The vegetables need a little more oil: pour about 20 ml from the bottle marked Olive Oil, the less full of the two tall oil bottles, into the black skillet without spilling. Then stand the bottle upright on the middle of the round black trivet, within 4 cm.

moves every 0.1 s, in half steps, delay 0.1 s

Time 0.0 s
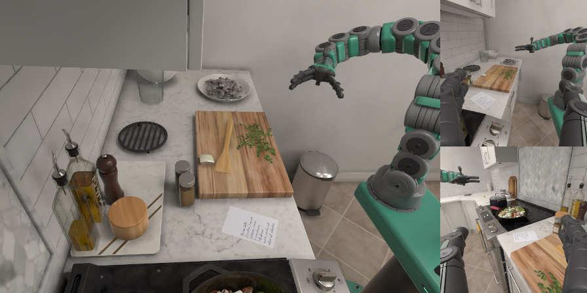C540 R585609453464507407407502537126t500425646i512574647m488574647e667580505 L607592304472507596596499528126t500575645i512426647m488426647e687574249

hold
R493498492500502500500t500506500i500494500m500494500
R484496475502506498500t500512500i500489500m500489500
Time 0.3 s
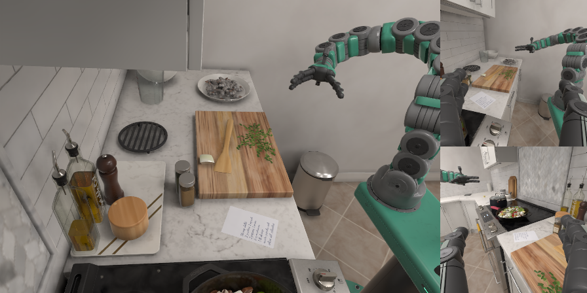C540 R585609453463507407407502537126t500425646i512574647m488574647e667580505 L607592304472507596596499528126t500575645i512426647m488426647e687574249

R467494452502512496500i500489500m500489500
R450492429504518494500t500510499i500490499m500490499
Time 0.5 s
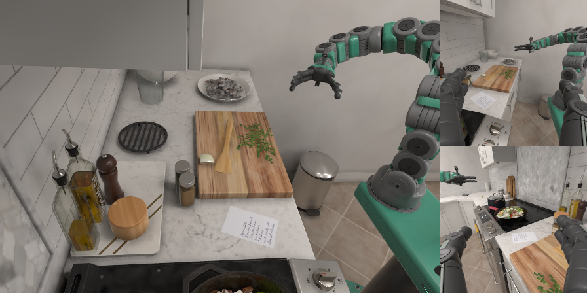C540 R582609449461508408408503540115t500433646i512565647m488565647e667579504 L607592304472507596596499528126t500575645i512426647m488426647e687574249

R441488412506522492500t500507500i500489500m500489500
R434488404507526490500t500506500i500489500m500489500
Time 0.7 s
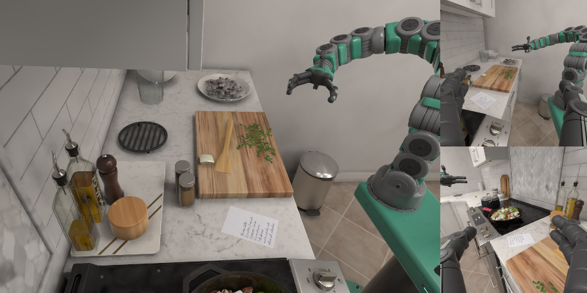C540 R576608441455511411411504546104t500439646i512560647m488560647e666577499 L607592304472507596596499528126t500575645i512426647m488426647e687574249

R432488400507528490500t500505500i500488500m500488500
R432486400506528492500t500506500i500489500m500489500
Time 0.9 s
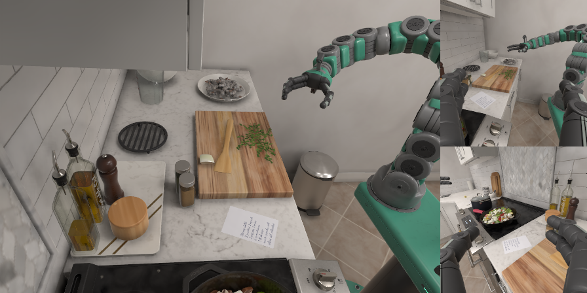C540 R567606428446515417417506556091t500443646i512551647m488551647e664573490 L607592304472507596596499528126t500575645i512426647m488426647e687574249

R432488404506526492500t500507500i500496500m500496500
R436490410506526492500t500508500i500496500m500496500e464474440
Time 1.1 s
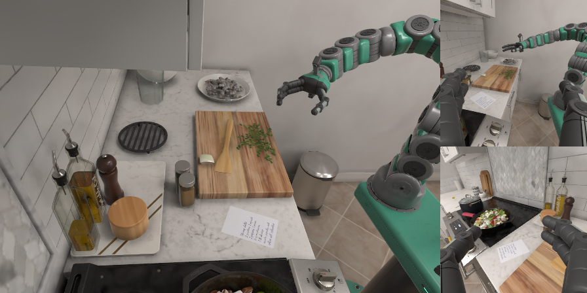C540 R561605420441518422421507561084t500446646i512546647m488546647e662572487 L607592304472507596596499528126t500575645i512426647m488426647e687574249

R439494416504524492500i500500499m500500499e459478443
R441498424504524494500t500502500i500494500m500494500e455486451
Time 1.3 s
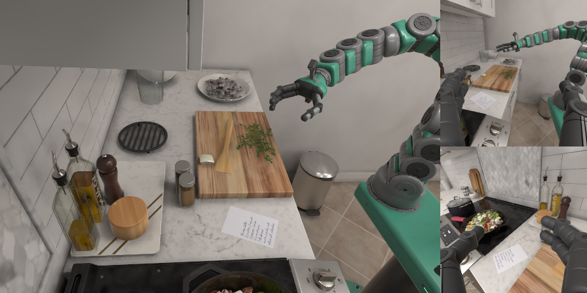C540 R554604411435522427427508568078t500450646i512546647m488546647e657569480 L607592304472507596596499528126t500575645i512426647m488426647e687574249

R442498432504522494500t500498500i500499500m500499500e451492457
R442502436504520494500t500503499
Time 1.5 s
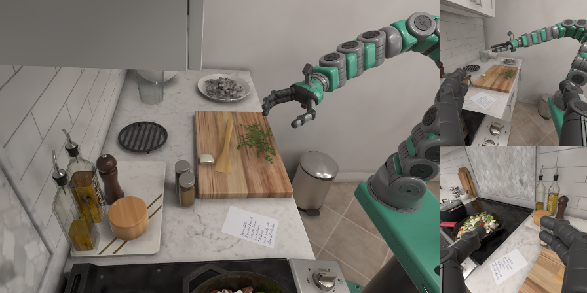C540 R545604401429525434434509574075t500451646i512543647m488543647e649567473 L607592304472507596596499528126t500575645i512426647m488426647e687574249

R438504436504520494500t500510500i500494500m500494500
R438506436504520494500t500502500i500501500m500501500
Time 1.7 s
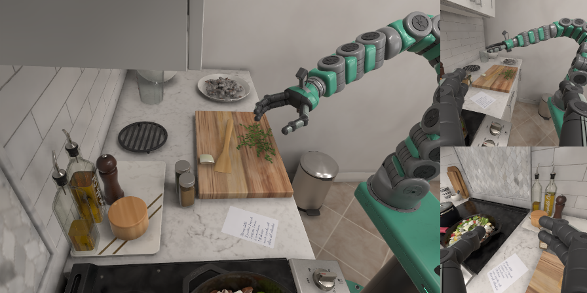C540 R540605396427527438437509578074t500452645i512543647m488543647e646566470 L607592304472507596596499528126t500575645i512426647m488426647e687574249

R436508438506522494500t500501500
R430512441506522494500
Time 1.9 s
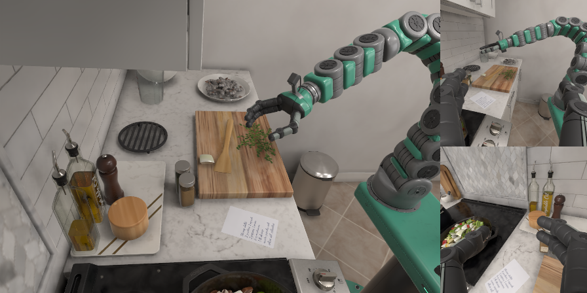C540 R533605390423530443443509582068t500456646i512541647m488541647e638565465 L607592304472507596596499528126t500575645i512426647m488426647e687574249

R424514441504524494500e425488419
R414518438504526494500e422484395
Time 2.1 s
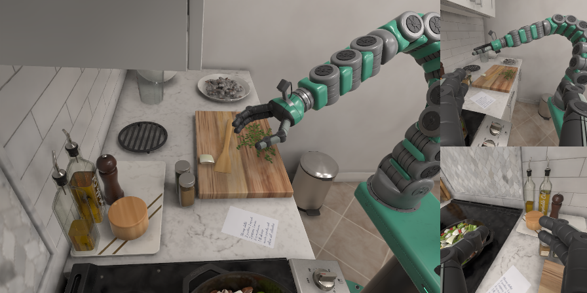C540 R525607384420534450450509586071t500455645i512544647m488544647e631563457 L607592304472507596596499528126t500575645i512426647m488426647e687574249

R406522434506526494500e420482371
R400524436506528494500e425484353
